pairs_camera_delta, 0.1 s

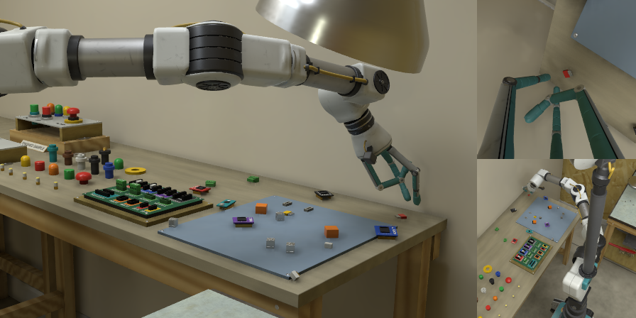R 368 91 1382, 54 78 32, -62 11 78, 43, tips 0 -21 200, -38 -22 123, -15 9 200. Base. Camera 418, 2 -98 -22

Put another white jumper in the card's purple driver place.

position x=+0 y=+0 z=+0 grip=-4 thumb thumb_x=+0 thumb_y=+3 thumb_z=+1 index index_x=+0 index_y=+0 index_z=+0 middle middle_x=+4 middle_y=-3 middle_z=+0 | base forward=+0 left=+0 turn_left=+0.0
